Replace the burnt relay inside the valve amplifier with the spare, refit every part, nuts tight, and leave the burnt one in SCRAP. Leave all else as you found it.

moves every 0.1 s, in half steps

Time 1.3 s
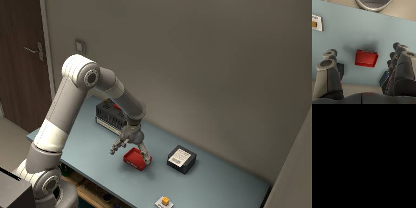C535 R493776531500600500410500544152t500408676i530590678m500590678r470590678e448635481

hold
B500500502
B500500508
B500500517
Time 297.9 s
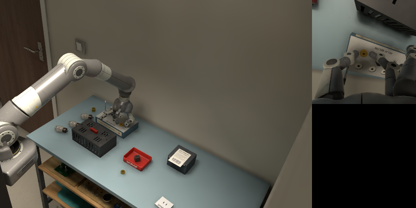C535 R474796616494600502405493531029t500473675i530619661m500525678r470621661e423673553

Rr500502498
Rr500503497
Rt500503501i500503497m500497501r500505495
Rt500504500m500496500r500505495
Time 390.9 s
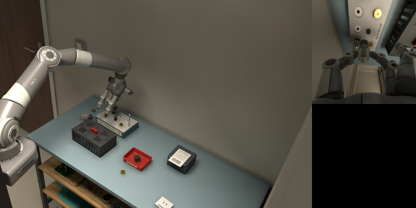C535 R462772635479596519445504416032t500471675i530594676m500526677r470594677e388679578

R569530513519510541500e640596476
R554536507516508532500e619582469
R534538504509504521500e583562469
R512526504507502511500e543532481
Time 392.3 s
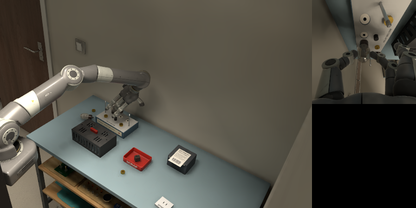C535 R472779637460587529441500419033t500470675i530593677m500526677r470593677e415698571

R500532502502498502500i500501500r500501499
R500534502
R502528500
R500520500
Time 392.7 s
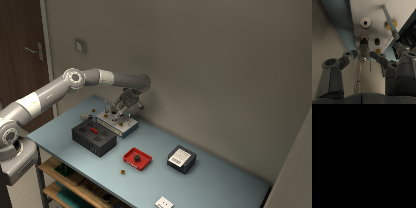C535 R472786638459586529442500419033t500470675i530594677m500526677r470594676e417702570

R500516498
hold
R500506500t500515496m500477492
Rt500518494i500501500m500473489
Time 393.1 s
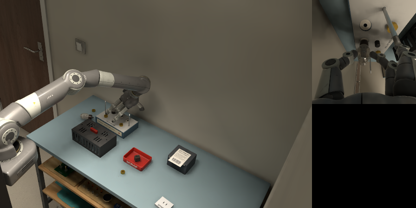C535 R472787637459586530441500419033t500470675i530594677m500526677r470594676e417703570

Rt500520493m500469487
R500506500t500525491m500464484
R500510500t500527489m500460481
R500514500
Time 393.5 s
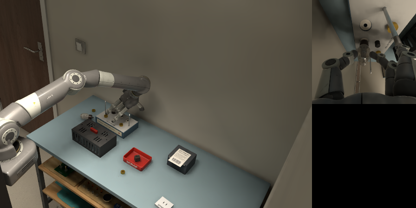C535 R472787638459586530441500419032t500470675i530595677m500526677r470594676e417703570

R500518500
R500520500t500526490
R500524500
R500526500
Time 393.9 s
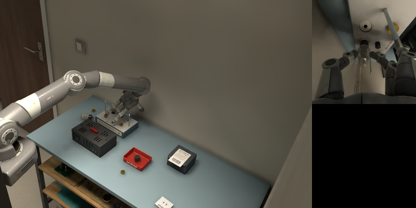C535 R472789638459586530441500419032t500471675i530595677m500526677r470594676e418704570

hold
R500518498
hold
hold
R500512500
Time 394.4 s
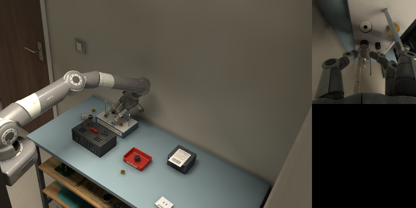C535 R472789638459586530441500419032t500471675i530595677m500526677r470594676e417705570

R500506500
R500500500
R500494498
hold
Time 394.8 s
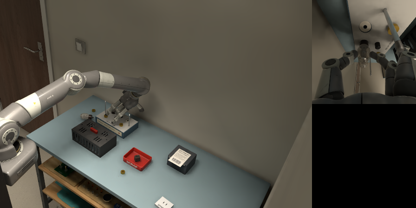C535 R472789637459586529441500419032t500471675i530595677m500526677r470594676e417704570

R500494500t500524491m500464484
Rt500527489m500460481
hold
Rt500520493m500469487
Rt500507498m500489497
Rt500499500m500501500
Rt500498500m500502500
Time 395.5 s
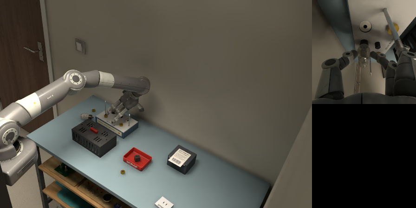C535 R472789638459586529441500419036t500469675i530595677m500528678r470594676e417704570

Rt500497500m500502500
Rt500496500m500503500
Rt500493500i500514492m500507500r500514493
Rt500495500i500521488m500506500r500520489
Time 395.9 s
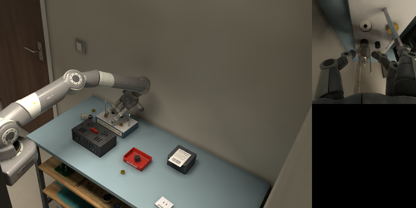C535 R472788638459586530441500419046t500464675i530602673m500533678r470602673e417703570

Ri500522486
R500502500i500514490r500514490
Rr500511492
R500502500i500505496r500509493
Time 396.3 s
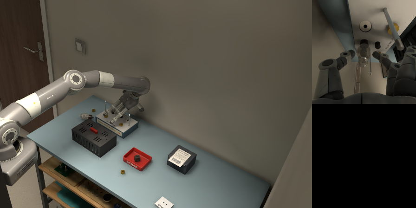C535 R472789638459586529441500419050t500462675i530620661m500536678r470620661e417704570

R500498500i500504496r500506495
R500480500i500504496
R500456500i500504496
R494428499499500496500
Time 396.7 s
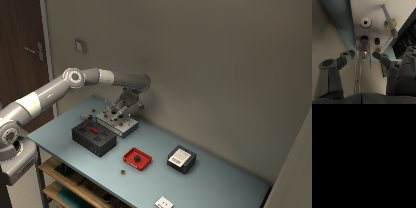C535 R472782637459587529441500419050t500462675i530621661m500536678r470624657e416701570

R484412500497498490500
R465424503493492475500
R445450507491488462500e381408531
R434476509488486456500e366416525
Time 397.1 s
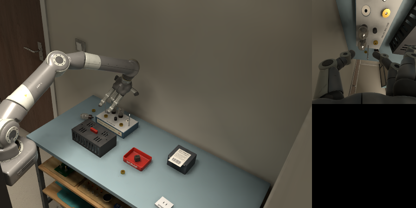C535 R464769638477594524447509415050t500462675i530621660m500536678r470624657e399683575

R432492507486486454500
R435502506482486453500
R433508505480484451500
R429516507480484451500
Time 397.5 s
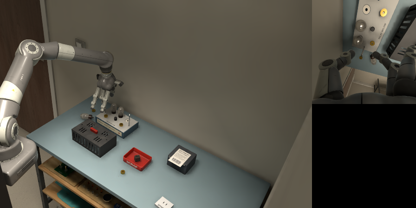C535 R450769639509599512462515409050t500462675i530621660m500536678r470624657e368674579

R429520507478484451500
R429526507476484450500
R428530509474484450500
R428534509474486452500
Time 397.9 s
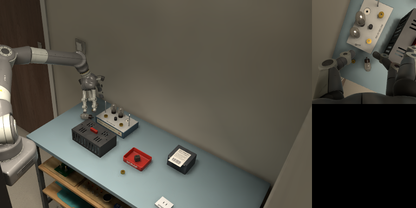C535 R435775640543590499478509403050t500462675i530621660m500536678r470624657e336684580

R430538509472486452500
R430542509470488452500
R430546509470488452500
R432554507470488454500
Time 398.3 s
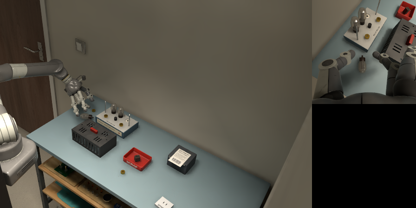C535 R420783642571569487488494401051t500462675i530621660m500536678r470624657e313710576

R437562506471490458500
R451562504476494467500
R469554502485498478500
R486534500491498489500
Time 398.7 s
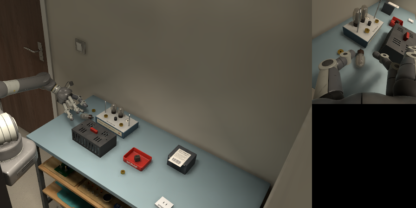C535 R411795642585549481489482402051t500462675i530621660m500536678r470624657e308733571

R496514499
hold
hold
hold
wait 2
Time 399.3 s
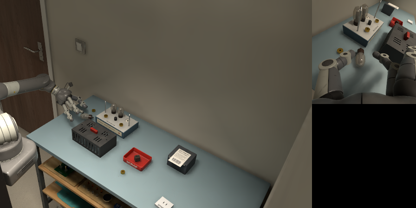C535 R411796642585549481490481402051t500462675i530621660m500536678r470624657e309735571

R500518500
R500538502
R502552500500498500500
R502554500e513510506
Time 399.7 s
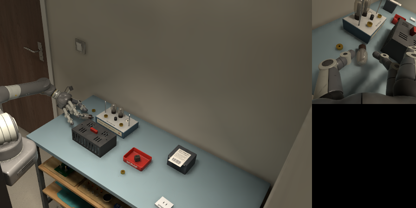C535 R411804643585549482490481402051t500462675i530621660m500536678r470624657e310739571

R500544498e513500508
R500528502e509500505
R500514500
hold
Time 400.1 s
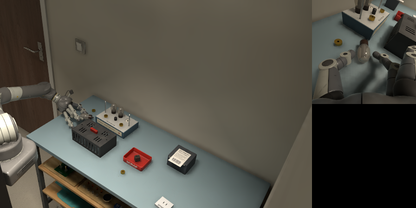C535 R411809643586549482490481402050t500462675i530621660m500536678r470624657e313740572

Rt500499501
hold
Rt500503500i500504496m500496500
R500502500t500512500m500488500
hold
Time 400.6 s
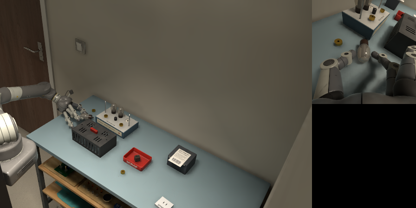C535 R411809643585549482491481402038t500467676i530620661m500529678r470624657e312740572

Rt500504500i500504496m500498500
Rt500506498i500503497m500488496r500498502
Rt500514495i500499501m500474490r500494505
R500498500t500519493i500495504m500470488r500493506
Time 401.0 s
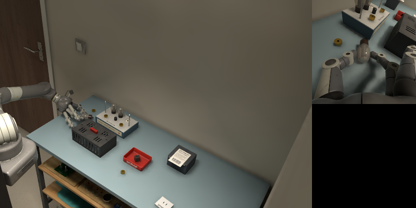C535 R411809643585549482491481402033t500470676i530618663m500526677r470621660e312740572

R500488500t500513495i500492506m500479493r500492506
R502474500t500511497i500492506m500483495r500492506
R506452499502500502500i500493505r500492506
R513430496505502507500t500511497i500495504r500492505
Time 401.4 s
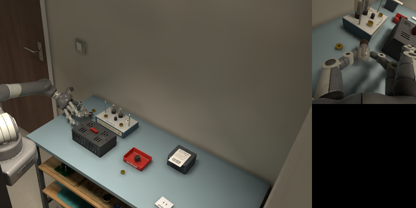C535 R412802643585550483491482402034t500470675i530610669m500527677r470611667e311736572

R529406494512504518500i500497502r500492505e487412506
R550392490521506527500t500515495i500499500m500477492r500492505
R566400487524508533500t500519493m500472489r500492505
R573418483525510538500t500518494i500502499r500492504
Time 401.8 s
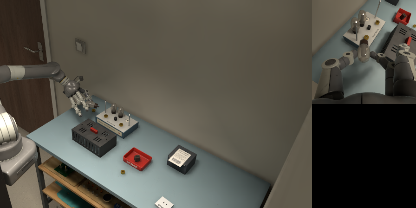C535 R423781640571569488489495401033t500470675i530603673m500526677r470602673e312711575

R577434484527512542500t500512497i500503498m500481494r500492504
R583442483528514544500t500512496
R587452481528514546500t500515495i500503498m500477491r500496502
R587462481526514548500t500519494i500504497m500472489
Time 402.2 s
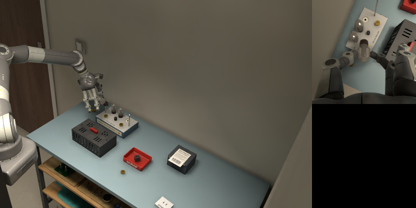C535 R441770637543590499477510403033t500470675i530603673m500526677r470595677e334682578

R583470485524516548500t500521493m500468487r500499500
R578476486522516545500t500524491m500465484
R576484486521514543500t500526490m500461482
R575492484519514543500t500528489m500460481
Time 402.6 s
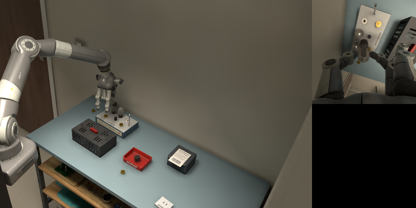C535 R457766634512599511462514409032t500470675i530602674m500526677r470594676e365668577

R573498485516514545500
R573504485514514544500e642536482
R571510485513514542500e633562485
R566522487513512540500e625584486
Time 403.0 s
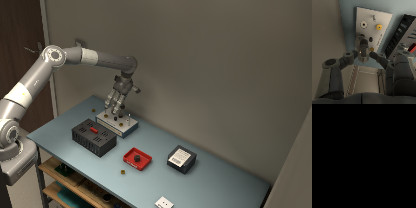C535 R472766631482596521448509415032t500470675i530601674m500526677r470594676e395675573

R560534488511510538500e622598480
R556546489509510538500e620604461
R542550489506508531500e607592454
R525554491504506519500e571566463
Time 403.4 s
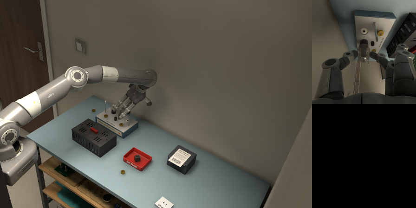C535 R483775629462588527442500419032t500470675i530601674m500526677r470594676e421696566

R508542497503504508500t500526490m500463483
R500520502m500462483
R500506500502500500500m500463483
Rt500520493i500505497m500470488r500497501
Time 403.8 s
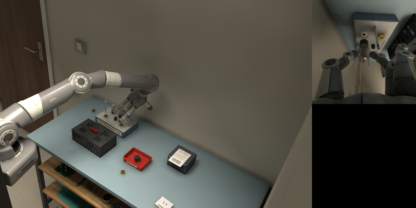C535 R484779629460587529441500419032t500470675i530601674m500526677r470594676e426701563

Rt500515496i500503498m500479493r500495502
R498500502t500513496i500504497m500482494r500498501
Ri500504497r500501500
R498500502t500513496i500506496m500481494
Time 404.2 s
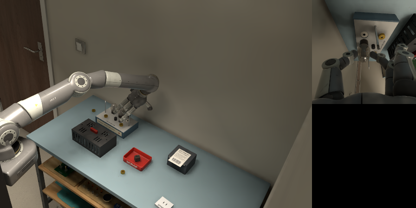C535 R484779629460587529441500419033t500470675i530600675m500526677r470592677e425701563

hold
Rr500502499
hold
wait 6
R502500498
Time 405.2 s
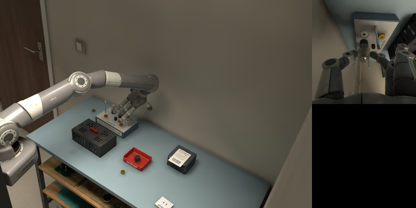C535 R483779629460587529441500419033t500470675i530602674m500527678r470594676e425701563

hold
R500500498
hold
hold
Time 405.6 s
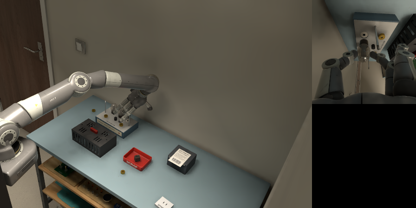C535 R484779629460587529441500419033t500470675i530602674m500527678r470594676e425701563

hold
hold
hold
R500514500500500502500
R502530500
